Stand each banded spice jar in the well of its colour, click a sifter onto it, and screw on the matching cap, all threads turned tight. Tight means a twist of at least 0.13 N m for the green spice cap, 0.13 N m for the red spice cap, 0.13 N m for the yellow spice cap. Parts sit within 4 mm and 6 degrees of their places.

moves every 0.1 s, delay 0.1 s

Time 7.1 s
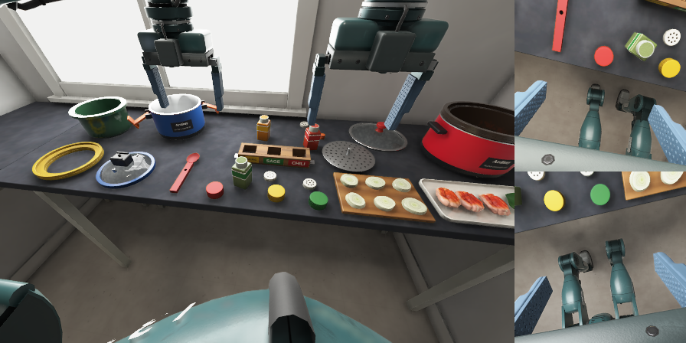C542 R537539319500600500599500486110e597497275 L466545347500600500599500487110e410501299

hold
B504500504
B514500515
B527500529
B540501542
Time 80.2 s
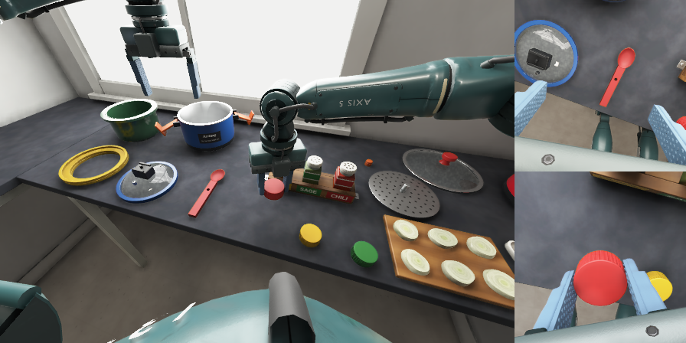C542 R513589330500600500598500517049e579519297 L451545363500600500599500487110e411505302

R551484518500493500500
R551485519500493499500
R551487519500494499500e525499485
R552489519500494500500e523499485
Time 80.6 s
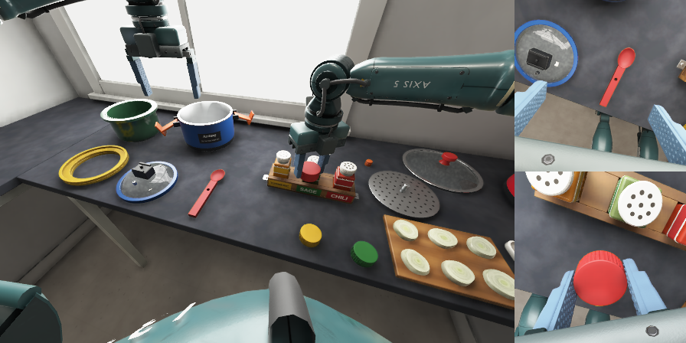C542 R535581337500600500596500527049e593519291 L451545363500600500599500487110e411505302

R550492518500494500500
R545495516500494500500
R534498512500496499500
R522499508500498499500
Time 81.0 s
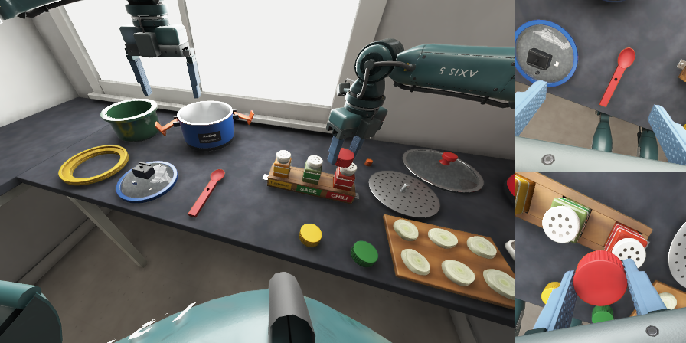C542 R556577344499600500594501535049e602519285 L451545363500600500599500487110e411505302

R511500504
R503500501501499500500
R500500500
hold
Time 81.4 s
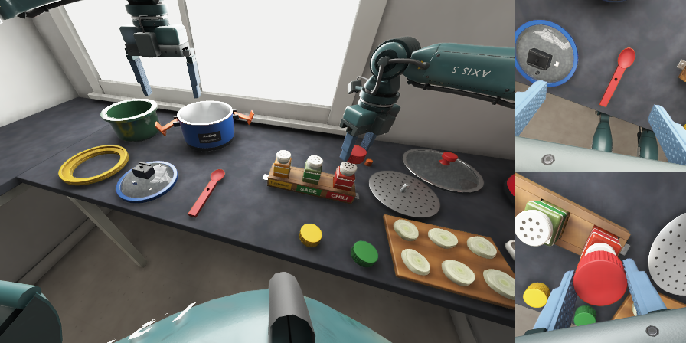C542 R562577346500600500593500537049e604520284 L451545363500600500599500487110e411505302

R500501500
R500507500
R500513500
R500515500
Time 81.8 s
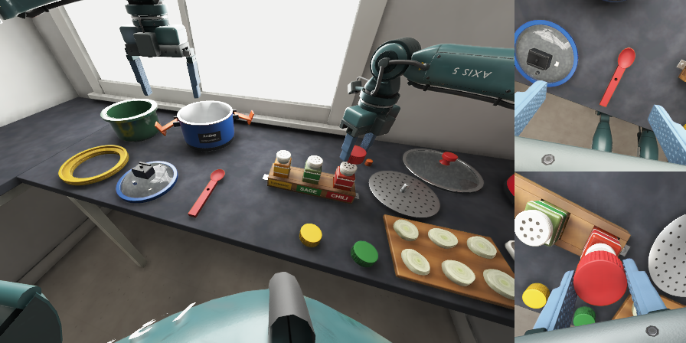C542 R562578346500600500593500538049e604520284 L451545363500600500599500487110e411505302

R500513499
R500513499
R501513500
R501512500
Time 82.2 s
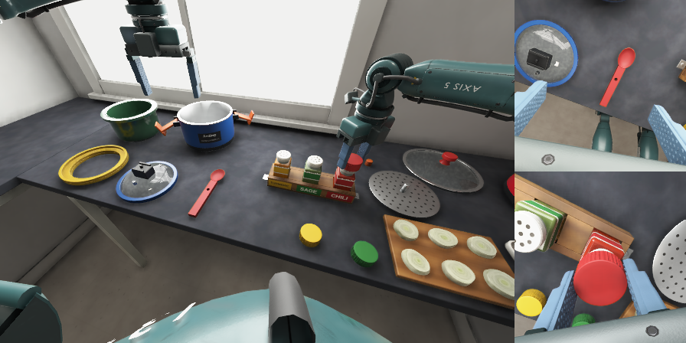C542 R562584346500600500593500538049e605523285 L451545363500600500599500487110e411505302

R500511500
hold
R500503500
R500503500
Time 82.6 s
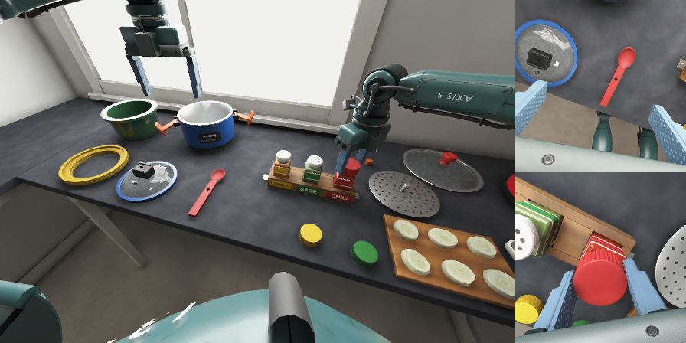C542 R562588346500600500593500538049e605525285 L451545363500600500599500487110e411505302

hold
R500503500500502500500
R500503500500513500500e499497500
R500503500500526501500
R500503500500540501500
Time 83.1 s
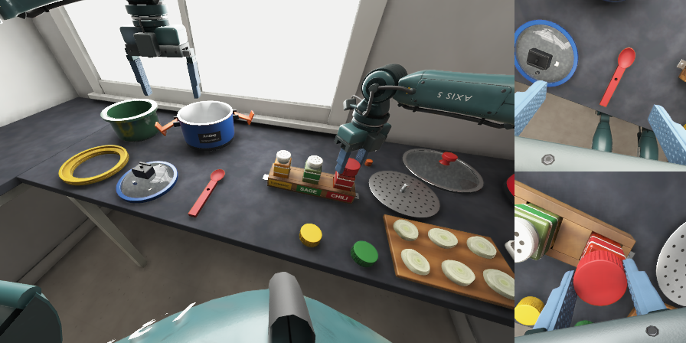C542 R562588346500600500595500531049e605524285 L451545363500600500599500487110e411505302

R500503500500551500500
R500503500500556500500e498494500
R500503499500557500500
R499503499500557500500
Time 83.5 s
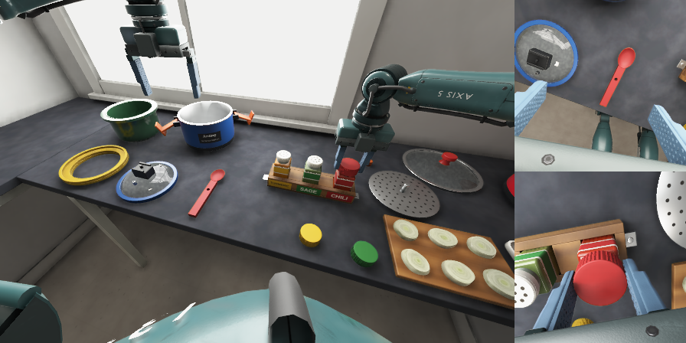C542 R562588346500600500593500464049e604523285 L451545363500600500599500487110e411505302

R499503500499557500500e497494500
R499504500499557501500
R499504499500557500500
R499504499500558500500
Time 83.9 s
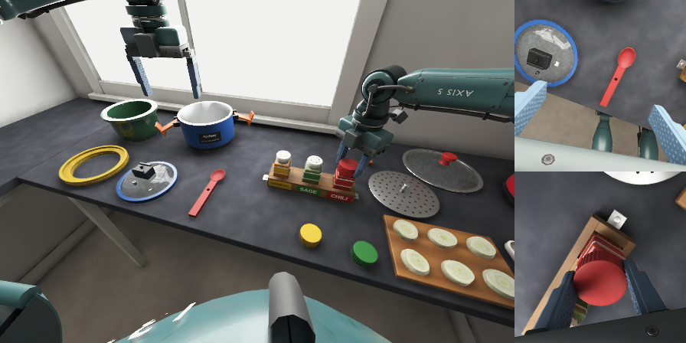C542 R562588347500600500538500407049e603520285 L451545363500600500599500487110e411505302

R499504500499557500500e496493500
R499504500499557500500e495492500
R499504500500557500500e496492499
R499504500500557500500e496493500
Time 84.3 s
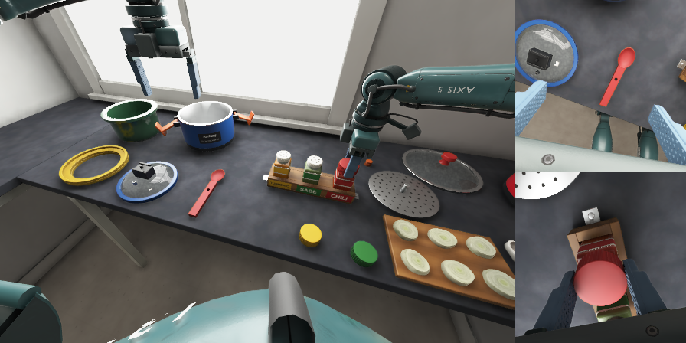C542 R562588346500600500457500410049e602517285 L451545363500600500599500487110e411505302

R499504500499557501500e495493501
R499504500499557501500
R499504500499557500500e498498500
R499504500500557500500e500502501
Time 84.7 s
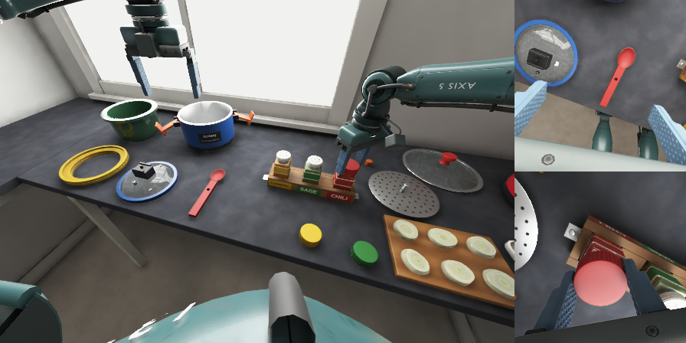C542 R562588346500600500405500470049e600514285 L451545363500600500599500487110e411505302

R500504500500557500500
R500504500499557500500e500502501
R500504500499557501500e500502501
R500504500500557501500e500500500
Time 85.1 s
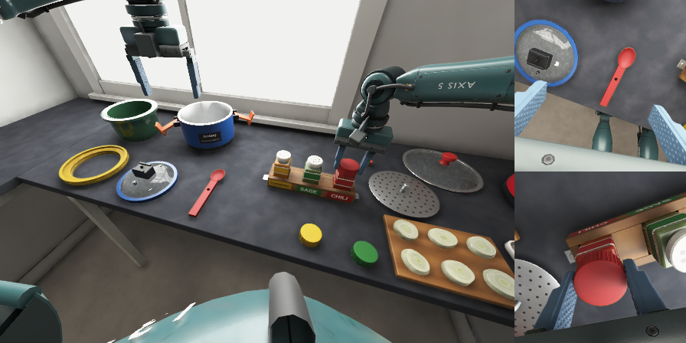C542 R562588346501600500413500550049e600513285 L451545363500600500599500487110e411505302

R500504500500557500500e501503501
R500504500499556500500
R500504500499557500500e501503500
R500504500500557500500e501503500
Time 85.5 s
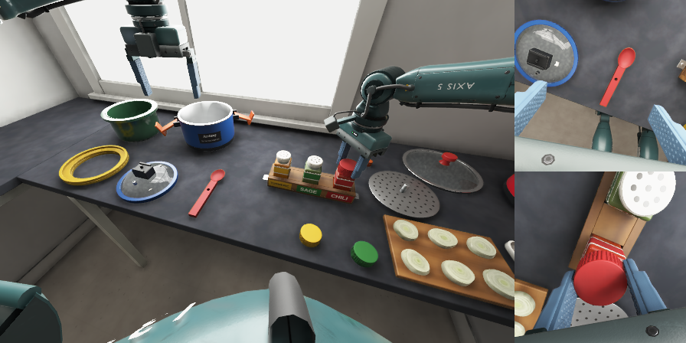C542 R562589346500600500478500597049e600513285 L451545363500600500599500487110e411505302

R500504500500555501500
R501504499500547501500
R500504499500534500500
R500504499499518500500
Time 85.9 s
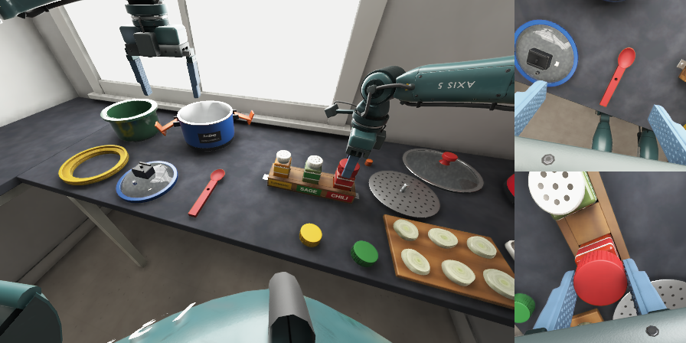C542 R562588347500600501551500586049e600513285 L451545363500600500599500487110e411505302

R500504499499507500500
hold
hold
R501504499500500501511
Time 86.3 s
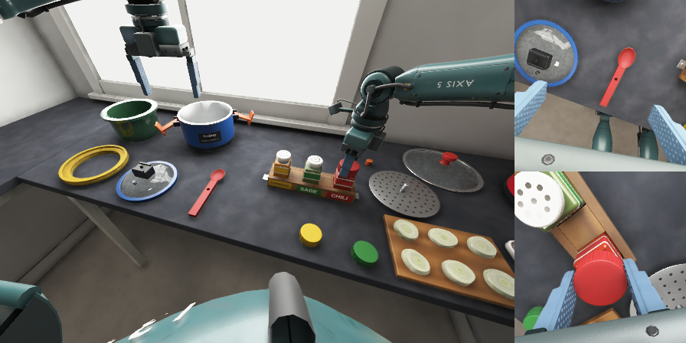C542 R562588347500600500564500576049e599512285 L451545363500600500599500487110e411505302

hold
hold
R499499500
R499499500500498500500
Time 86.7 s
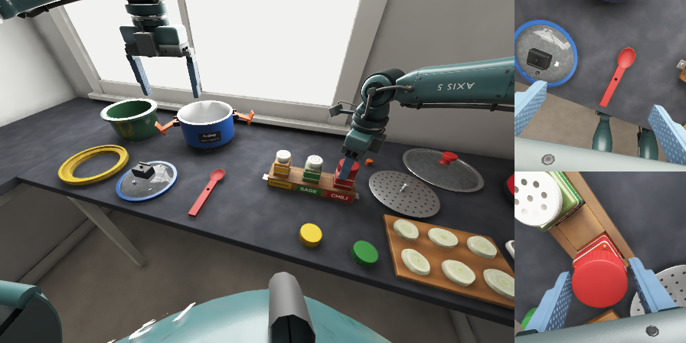C542 R562590346500600500564500576060e599513284 L451545363500600500599500487110e411505302

R500499501500488500500
R500499501500475500500
R500498501500460500500
R500499501500449500500
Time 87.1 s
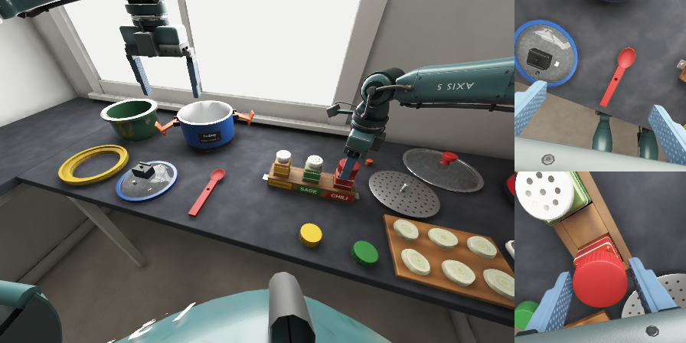C542 R562589346500600500550500587060e600513285 L451545363500600500599500487110e411505302

R500500500500445500500
R500500500501443500500e503505500
R500500500501443500500
R501500500501444500500
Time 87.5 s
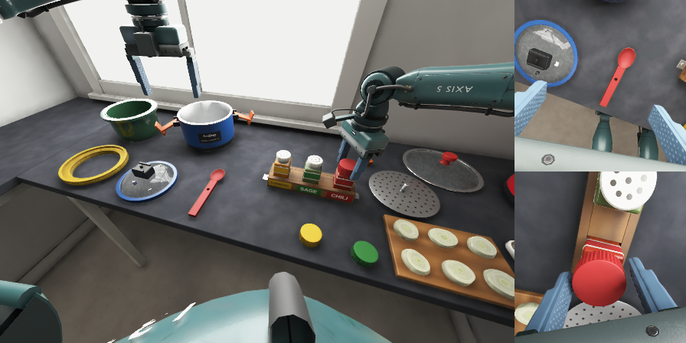C542 R562589346500600500474500597060e601517285 L451545363500600500599500487110e411505302

R501500500500444500500
R500500500500443500500
R500500500500443500500
R500500500500444500500e502504500
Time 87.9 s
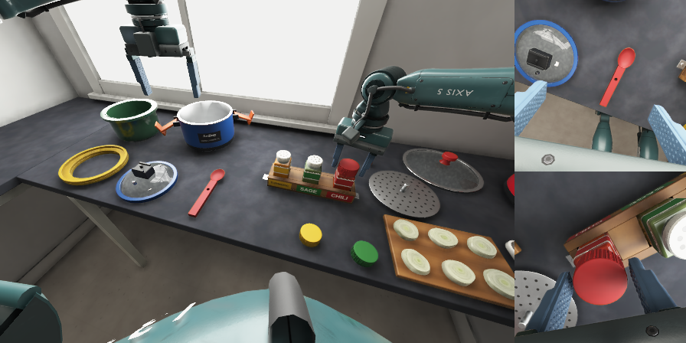C542 R562589346500600500411500546060e603520285 L451545363500600500599500487110e411505302

R500500500500444500500
R500500501501443500500
R500500501501443500500
R500500500500443500500
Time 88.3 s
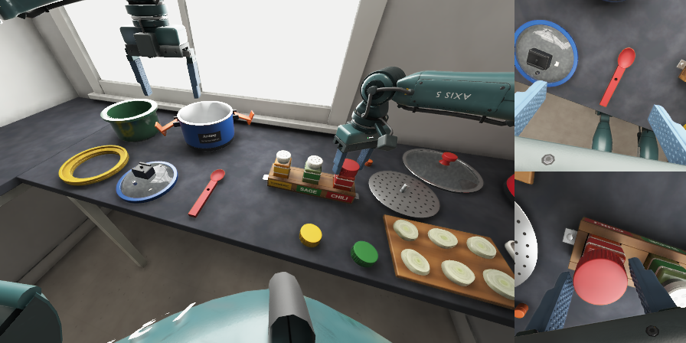C542 R562589347500600500406500466060e604523285 L451545363500600500599500487110e411505302

R500500500500443500500e501503500
R500500500500444500500
R500500500500444500500
R500500500500443500500
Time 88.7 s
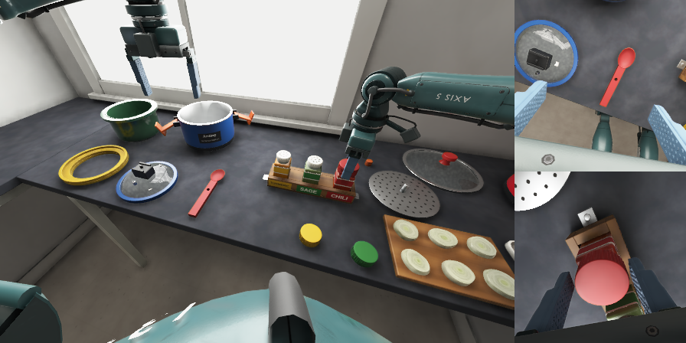C542 R562589347500600500461500408060e605524285 L451545363500600500599500487110e411505302

R500500500500443500500
R500500500500443500500e500503501
R500500500500443500500
R500500500500443500500
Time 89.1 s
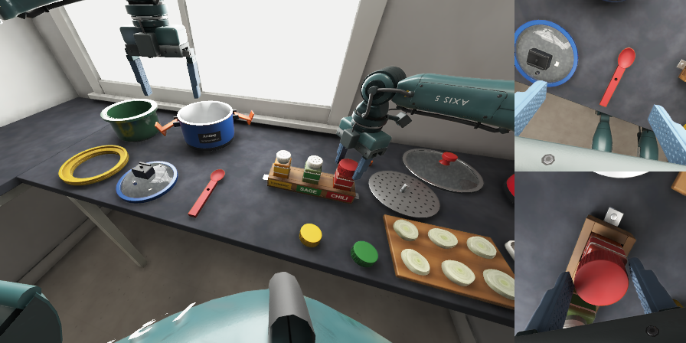C542 R562589347500600500542500409060e605527285 L451545363500600500599500487110e411505302

R500500500500443500500
R500500500500443500500e501501499
R500500500500443500500
R500500500500445500500
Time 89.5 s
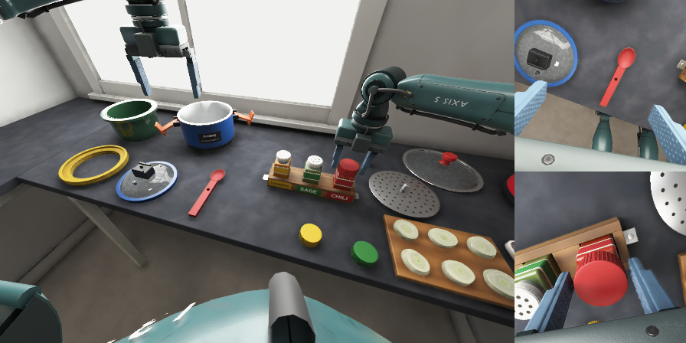C542 R562589347500600500595500469060e606528285 L451545363500600500599500487110e411505302

R500501500500455500500
R500500500500467500500
R500500500500482500500
R500500500500494500500
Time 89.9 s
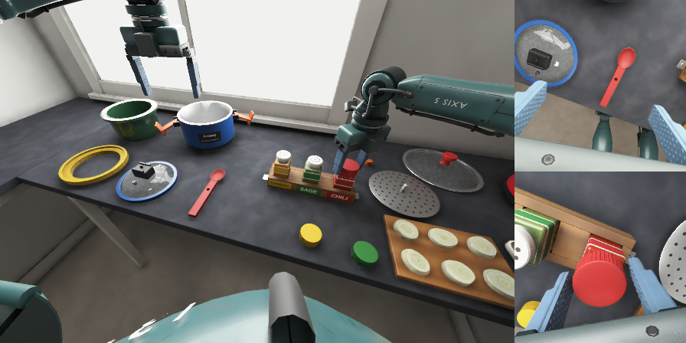C542 R562589347500600500594500535060e606530285 L451545363500600500599500487110e411505302

hold
R500500500500500500482
hold
hold
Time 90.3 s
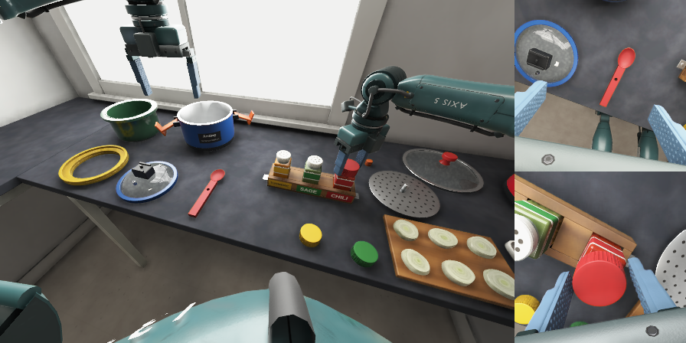C542 R562589347500600500592500540055e606530285 L451545363500600500599500487110e411505302

hold
R500500500500502500500
R500500500500513500491
R500500500500525500500
